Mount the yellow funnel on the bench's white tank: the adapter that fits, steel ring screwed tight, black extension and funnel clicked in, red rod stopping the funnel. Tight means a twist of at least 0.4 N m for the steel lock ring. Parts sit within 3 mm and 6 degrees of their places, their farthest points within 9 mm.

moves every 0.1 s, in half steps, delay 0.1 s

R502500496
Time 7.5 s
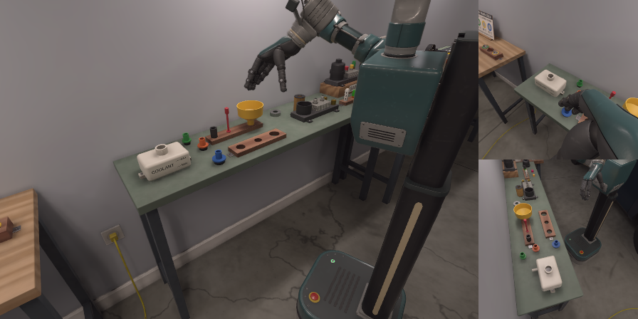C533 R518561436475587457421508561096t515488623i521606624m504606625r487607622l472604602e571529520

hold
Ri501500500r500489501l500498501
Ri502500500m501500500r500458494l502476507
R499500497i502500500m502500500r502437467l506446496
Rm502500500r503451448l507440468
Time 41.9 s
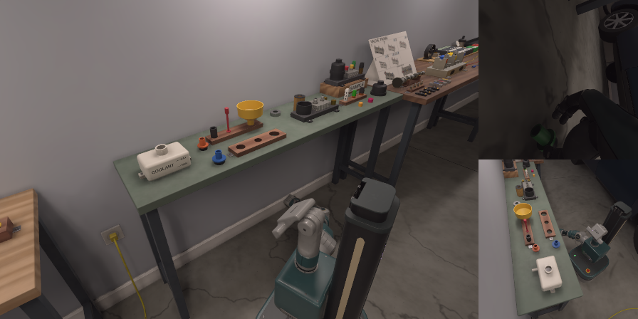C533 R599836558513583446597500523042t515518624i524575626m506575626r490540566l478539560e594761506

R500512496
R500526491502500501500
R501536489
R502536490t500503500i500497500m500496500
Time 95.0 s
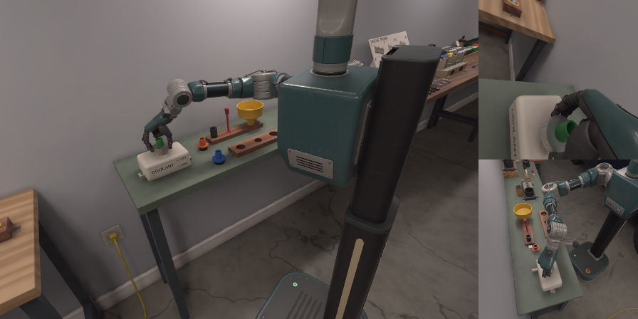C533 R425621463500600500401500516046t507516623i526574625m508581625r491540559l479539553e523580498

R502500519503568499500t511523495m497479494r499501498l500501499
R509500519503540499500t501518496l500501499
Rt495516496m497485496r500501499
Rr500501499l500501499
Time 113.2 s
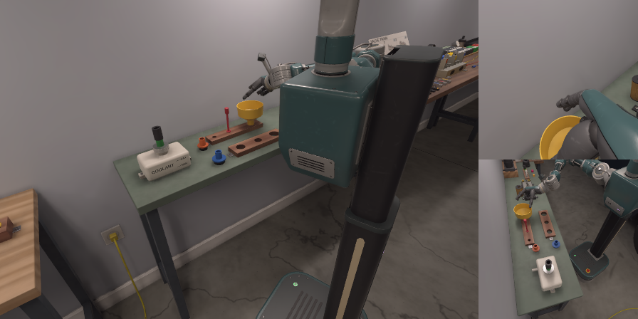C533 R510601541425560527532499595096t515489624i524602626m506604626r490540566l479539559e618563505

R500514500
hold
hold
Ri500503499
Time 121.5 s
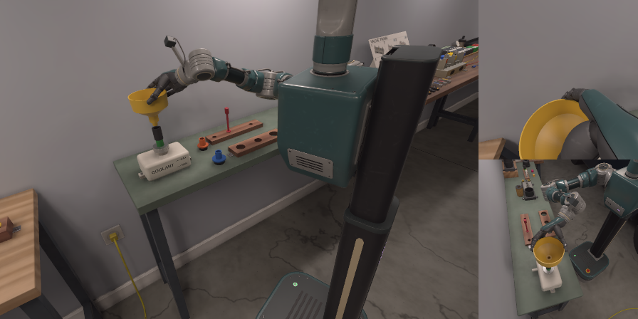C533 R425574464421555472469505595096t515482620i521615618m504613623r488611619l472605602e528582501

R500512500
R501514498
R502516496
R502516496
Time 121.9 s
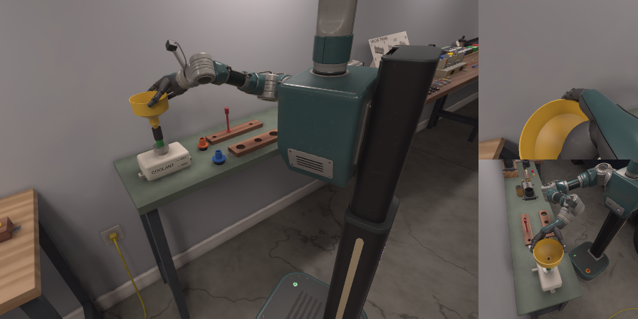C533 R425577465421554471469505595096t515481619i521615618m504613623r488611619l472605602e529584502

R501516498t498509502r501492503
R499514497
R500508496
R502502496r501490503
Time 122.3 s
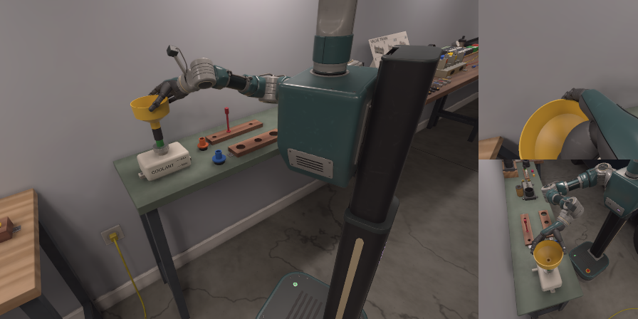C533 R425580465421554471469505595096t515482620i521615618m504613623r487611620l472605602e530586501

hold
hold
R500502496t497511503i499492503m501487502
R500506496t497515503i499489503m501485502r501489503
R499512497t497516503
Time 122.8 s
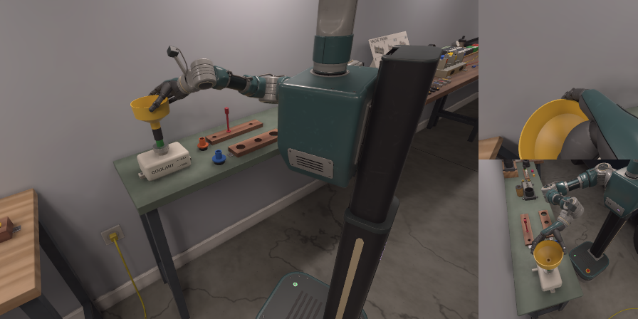C533 R425580465421554472469504595096t516482620i521615618m504613623r487610620l472605602e531586501

R499518497
R499526497t495516503r501488503
R499532497
R497538496t496522505i498491504m499489502r499495501
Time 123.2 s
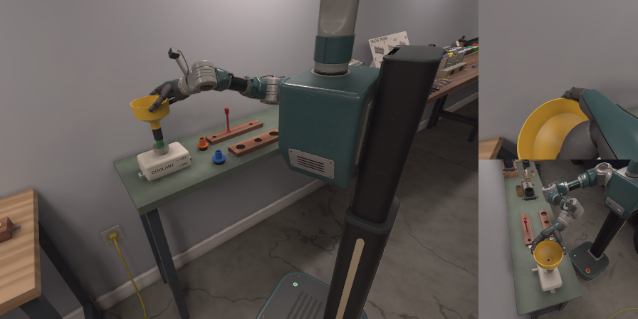C533 R426581465420553472469503595096t520483620i523614618m506612623r489610620l472605602e531587501

R495542496e507512499
R495540496
Rt492522505i496489504r498497501
hold
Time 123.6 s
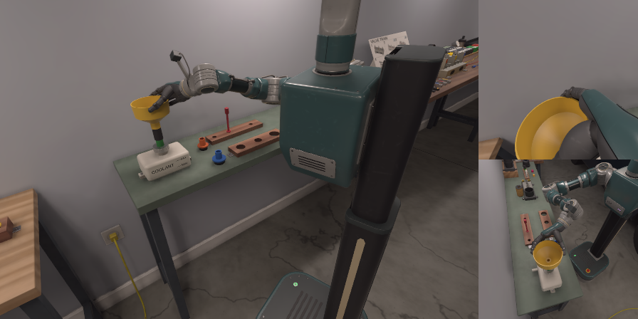C533 R426582465420552472469502595096t525484620i525617617m507614623r489610620l472605602e532588502

hold
R494526495t491519504i495490504m497489502
R494516495t491517504i495491504
R495508496t491515504
R496498494t491514503i496491503m498490502r500497501
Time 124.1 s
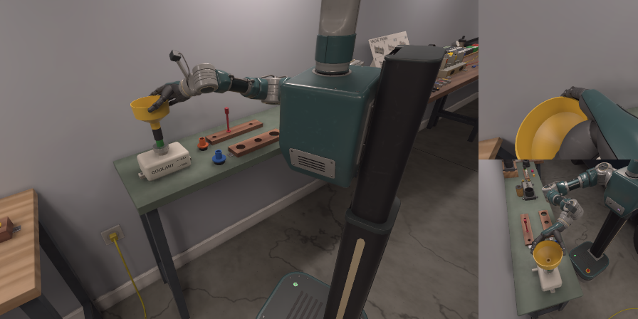C533 R426582465420553472469502595096t525484620i525617617m507614623r487611619l472605602e532587502

R498492495t493514503i497492503
R500488496t496513503
R502488496t499512503
hold
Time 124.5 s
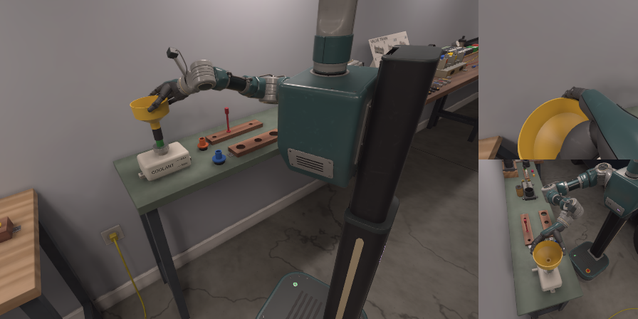C533 R425580465421554472469504595096t520485620i523617617m505614622r486612619l472605602e530586501

hold
Rt501512503
hold
hold
R500502496t502523504i499487505m500486502r501495501
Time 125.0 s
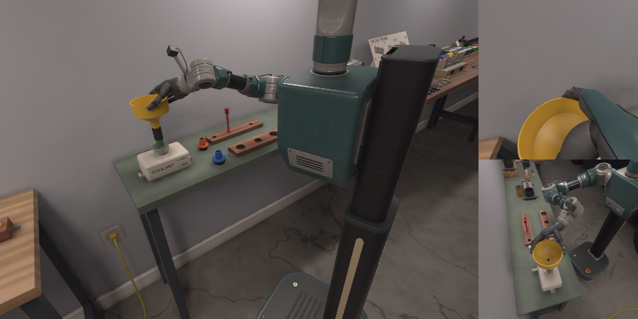C533 R425580465421554472469504595096t521484620i522617617m504614622r486611619l472605602e530586501

R500506496t502537504i499480507m500482503r501493502
R500512496t502538504
R502516496i498479507m500481503
R501522494
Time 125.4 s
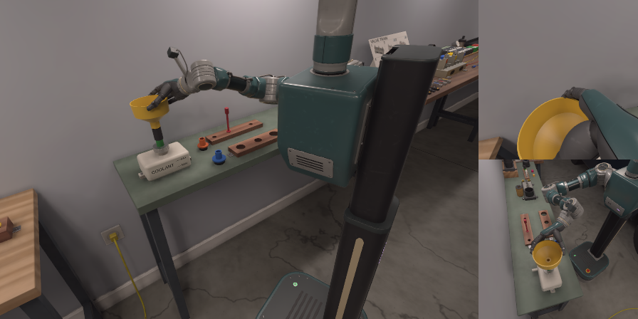C533 R425581465420554472469504595096t524486621i523617617m504614622r485611619l472605602e531587501

R498528495
R498534495t496537503e506510501
R495542496
R495544496t491538503i496479507m499481503r501494502
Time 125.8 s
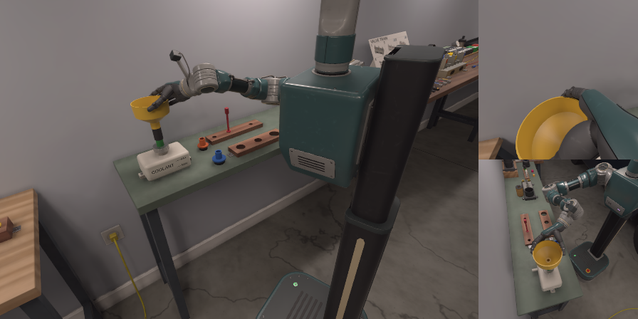C533 R426582465419553473469502595096t529487621i525618617m506615622r487611619l472605602e532588502

R495548496
R494548495
hold
hold
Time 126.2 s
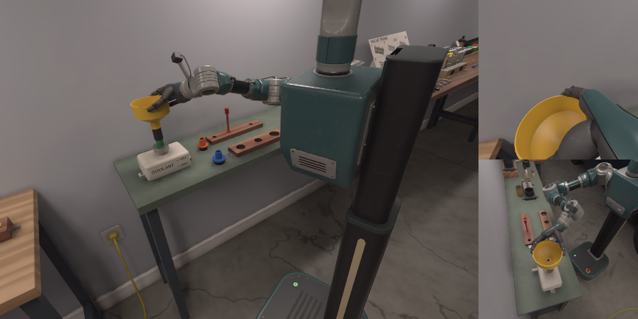C533 R426583465419552473469501595096t531488621i526619616m507615622r488612619l472605602e532589502

R490536498t488533503i495480507m497482503r499494502
R490526498t487526503i495483506m497484503r499495502
R490514498t487521504i495485506m497485503
R492504498t488518503i495487505m497486503r500496501
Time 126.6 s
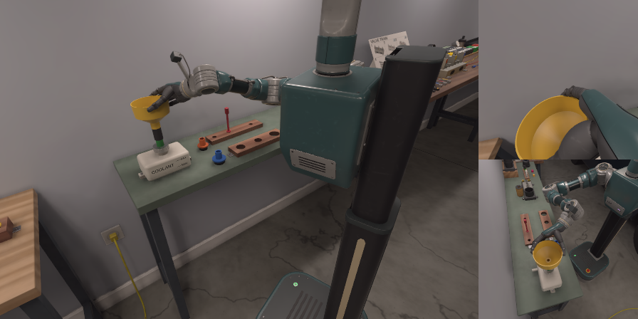C533 R426582465420553473469501595096t529488621i526619616m507616622r488612619l472605602e532588501

R494496499t489515503i496488505m498487503
R495490497t493514503i497489505
R497492496t497513503i499490505m500488503r502497501
R499494497t502514503i500492504r502497501
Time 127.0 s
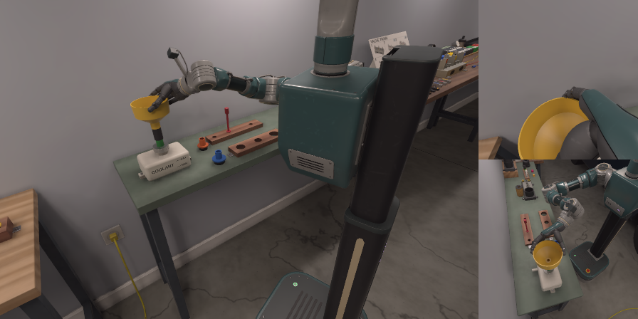C533 R425581465421554472469504595096t519485621i522618617m503615622r486612619l472605602e530587501

Rt504514503i500493503m500490502r501498501
Rt505514503m500491502r500498501
Rt504510503i499495502m500493502
R500496496498498499500t501503501i500498501m500498501r500499500l500501500
R500498496498496499500t499499500i501500500m501500500r501500500e505494504
R499498497500496500500t500498499i500501499m500501499r501501499l500501499e506494505
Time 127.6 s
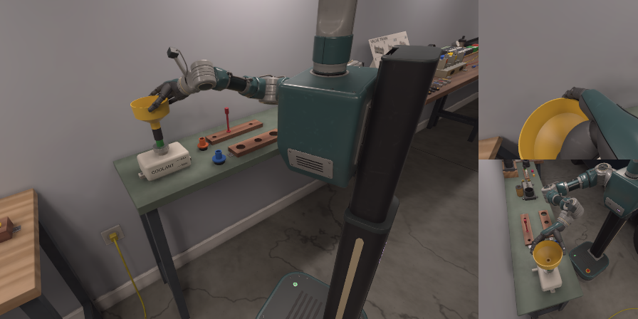C533 R425581465421554472469504595096t519484620i522618617m503615622r485612619l472605602e530587501

R501498498500496500500t500498499i500501499m500501499r501502499l500502498e506496505
R503488499t501498499i500502498m500502498r501503498l500503498
R506472501t500495497i500506496m500506495r500507495l500507495
R511448501t499487492i500510492m501509491r501512491l499513489
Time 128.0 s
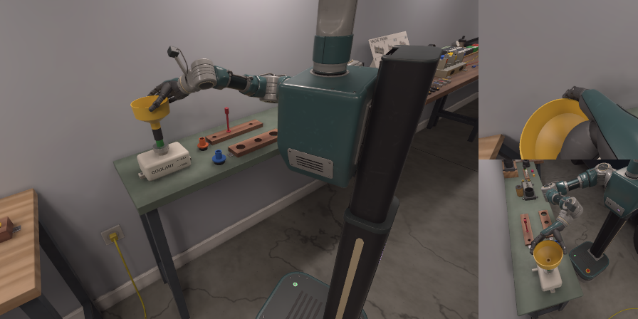C533 R425580465421554470467504594096t518481619i522620615m503617621r486615617l472607600e531585502

R513434500t498489493i499507494m501508492l499511490
R512442499t497494495i499502498l499508492e493464506
R507460499t498498498i500498502m500501499
R503480499
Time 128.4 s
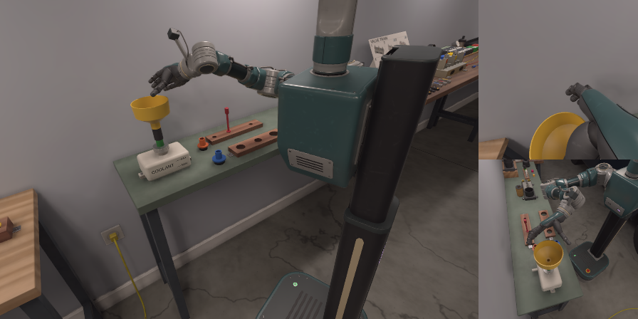C533 R428568465422554469467505594096t517469612i521628608m504626612r487626609l471620589e530579503

hold
Ri500499501
hold
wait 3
R500500496
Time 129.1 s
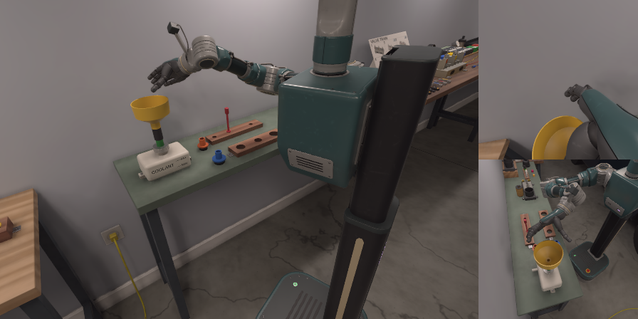C533 R428565466422554469467505594096t515468611i521625611m504626612r487627609l470622587e530578503

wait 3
Ri499499501m500499500
Rt500504504i498495505m500485504r500492504l500499502
Rt500510508i496488509m500444498r500459507l501481514
Rt500516510i495483510m501429477r501422484l505440515
Rt500515508i496485508m502441459r502429459l508423485
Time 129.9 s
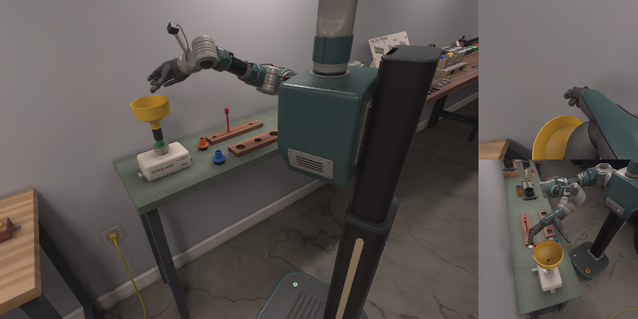C533 R428565466422554470467505594096t515472615i519621616m504602617r487612614l471617593e529578503

Rr498461456l506443456
Rt500505502r500490476l503479461
Rm501498495r501499493l501498481
Rr501500498
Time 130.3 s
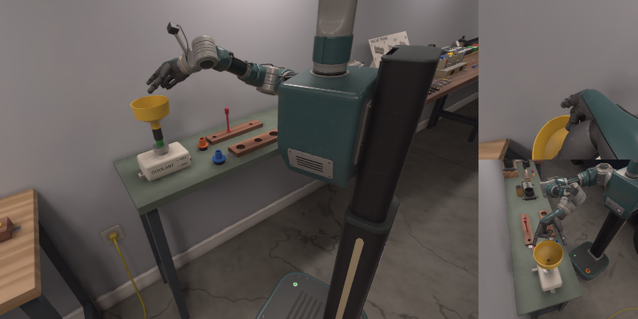C533 R428565465422554469467505594073t515487623i515606624m506544577r489541572l478539566e529578503

R508504502t500505502i500495502r501500495l500500497
R517508510500504500500t500511502i500490502
R535516525501510498500t500510501i500486501l500500499
R555528543503514499500t500512500i500488500
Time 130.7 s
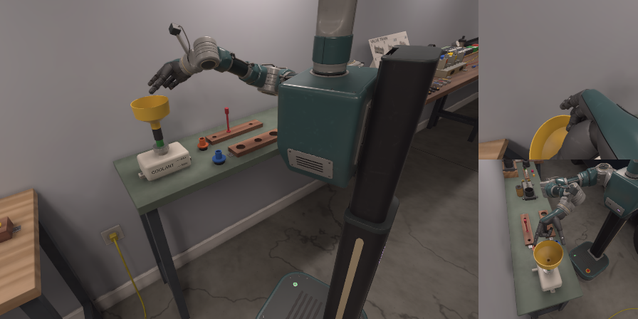C533 R429566467421554470468505594063t515493624i515600625m506543575r490541567l478539560e531578504

R570536554503518499500t500510499i500490499e571518528
R576538560501520498500t500510500i500489500e576514527
R575538557501520498500t500512500i500487500e579514524
R574540559504520497500t500512500i500488500e583514521
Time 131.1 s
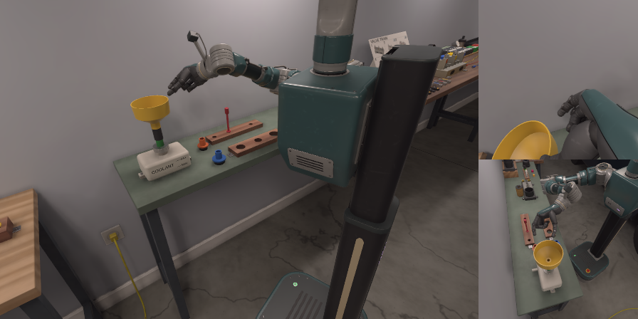C533 R443573479419555481480504598042t515507624i515584625m506543575r490540566l478539560e545582510

R574540559504520497500t500510500i500495500e586512518
R576538560501522498500t500499500e588506515
R576538560501522498500t500502499i500494499m500500499l501500499
R576538560504520497500t500501500i500498500l501500500
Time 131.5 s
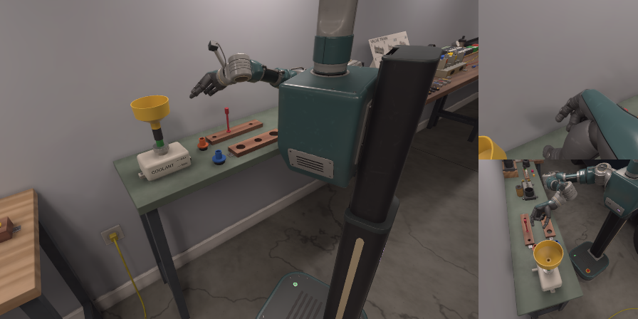C533 R459582492417556494495503600026t515518625i515574625m506543575r490540566l478539560e563584514

R574540559504520497500t500504500i500499500
R574538559501520498500t500503500i500498500
R574538559501520498500t500510498i501490498m500500498r500500498l500501498e594480493
R574538559502522496500t500501500i500499500m500500501r500500501l500501500e589470493
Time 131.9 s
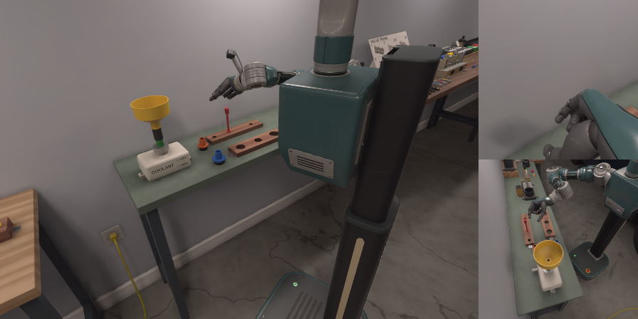C533 R476591506418557507510502599022t515520624i515571625m506543574r490540566l479539559e583584514

R570542557502520496500t499499501i499504501r500500501l500500501
R562546557503520499500i499506501
R538546546503516499500t500499500
R507538528
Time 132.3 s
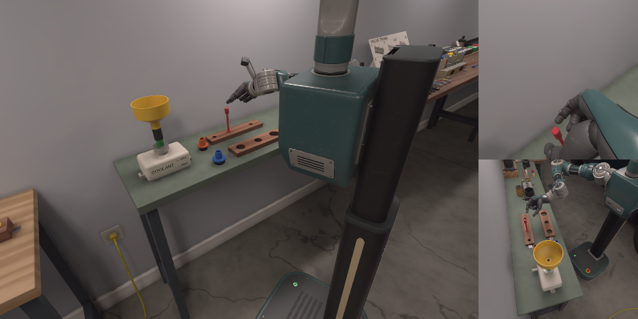C533 R491600520421558520525500597020t515522625i515571625m506543575r490540566l479539560e599579511

R490524511
R493510501
hold
hold
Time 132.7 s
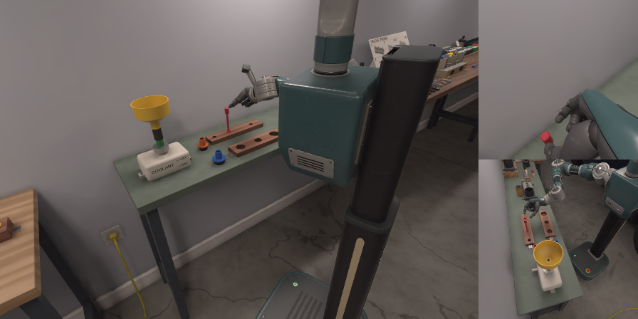C533 R491606524422558523528499596020t515522624i515572625m506543575r490540566l479539560e600580511

hold
hold
hold
R498496499
hold
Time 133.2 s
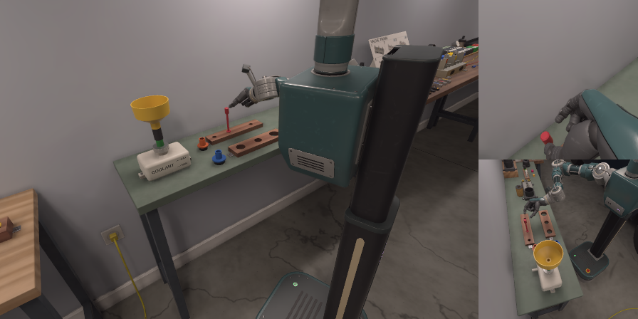C533 R491606524422559523528499596021t515522624i515572625m506543575r490540566l479539560e600580511

R501498498
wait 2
R489510499
R479522501497502501500
R471530504
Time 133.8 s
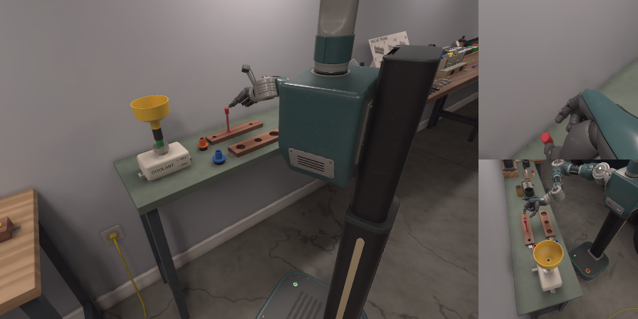C533 R491606525422558523528499596021t515522624i515572625m506543575r490540566l479539560e599581511

R473532505500500500500t500502500i500498500
R481522502t500505500i500496500
R492508498i500496500
Rt500504500i500495500
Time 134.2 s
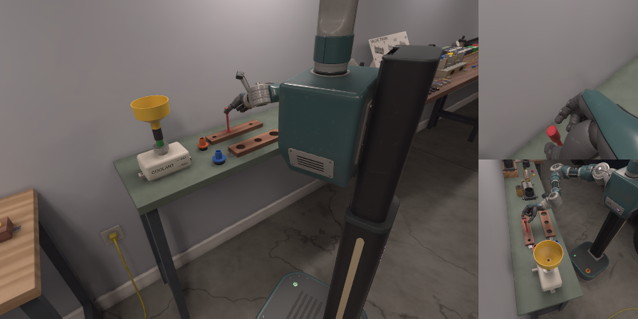C533 R485612526422559523528500596018t515524624i515570625m506543575r490540566l479539560e595586511

Rt500503500i500495500
Rt500503500i500495500
Rt500503500i500495500
Rt500504500i500495500
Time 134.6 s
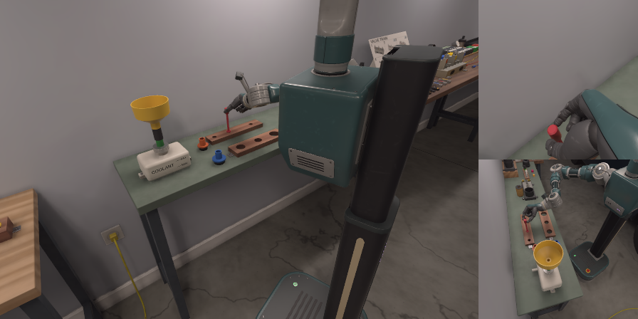C533 R485613526422559523528500596010t515528624i515564625m506543575r490540566l479539560e594586511

Ri501495500
Rt500501500
Rt500504499i501495498m500500499r500500499l500500499
Rt501510497i501490496m500500497r500500497l500500497
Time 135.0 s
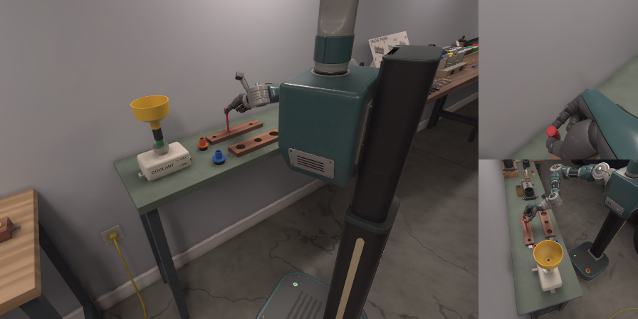C533 R485613526422559523528500596006t515530625i516560626m506543575r490540566l479539560e594586511

Rt501515495i502487495l501500497
Rm500500497r500500497
R501496498m500500497r500500497l501501497
R501490498t501513496m500500497r500500497
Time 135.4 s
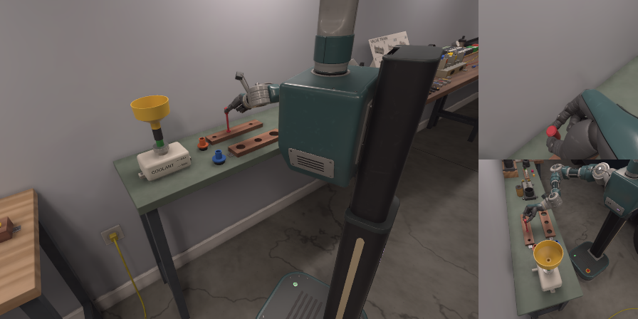C533 R485613526422559523528500596004t515532624i516559625m507543572r490540563l479539557e594586511

R499476497m500500497r500500497l500500498
R500466496m500500497r500500497l500500498
R500462496e504482506
R501468498m500500497r500501497l500501498
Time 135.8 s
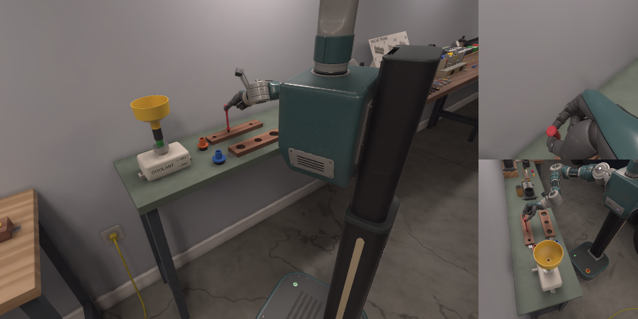C533 R485608526422558523528500596004t515532624i516559625m507543568r490540560l479540554e594585511

R501480498
Rm500500497
Rt502513496m500501498r499501499l500501499
hold
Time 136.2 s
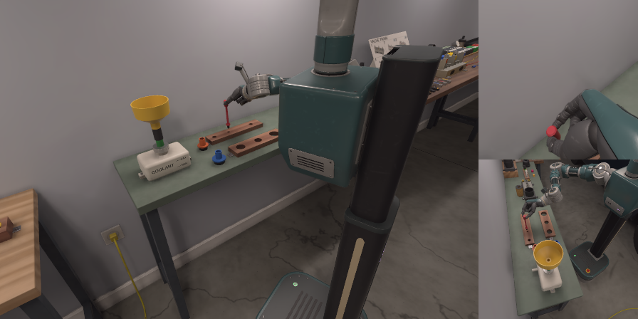C533 R485604526422559523528500596004t515532624i516559625m507544565r491541557l479541552e594583512

R500496496
R500482496m500501499r500502499
R496462494500498500500
R489432486500494500500
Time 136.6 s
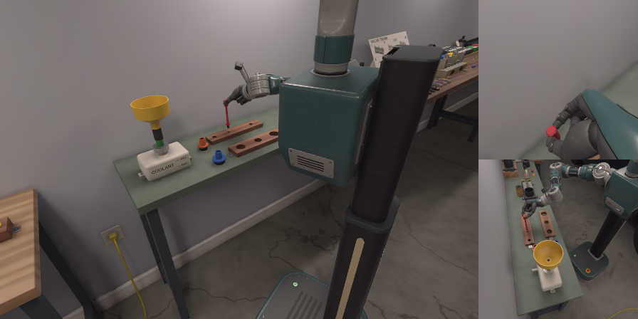C533 R485603526422559523528500596005t516532624i516559625m507545563r490542556l478541551e594583512

R480410477500490500500
R471398467500486500500e464478512
R465398462500484500500e454474514
R460402457500484500500e443476513
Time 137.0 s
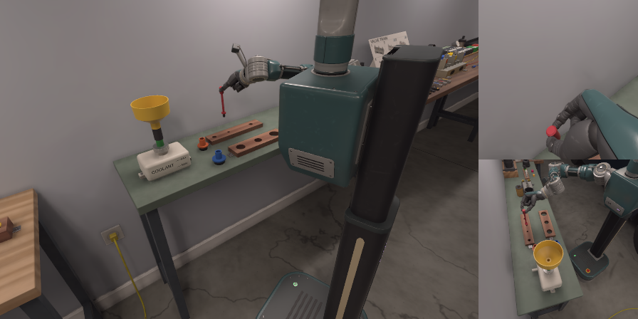C533 R481585522421559517522501598005t516532624i516559625m507545563r490543556l478541551e588579514

R456406453500484500500e433478511
R451410449499482502500
R448416445499482502500
R446420442500482500500
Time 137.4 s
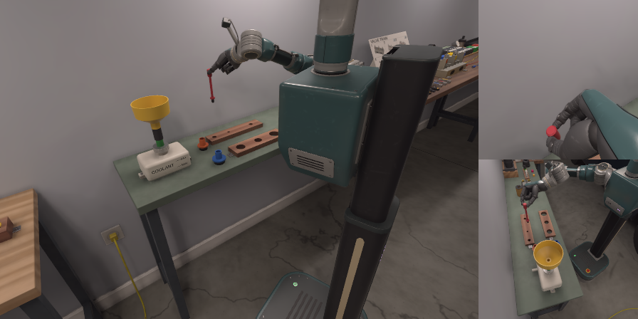C533 R471565512419559507510501600005t516532624i516559625m507545563r490543556l478541551e573574516

R441424437500482500500
R436430433499484502500e413462488
R437434431499484502500
R435438430500482500500
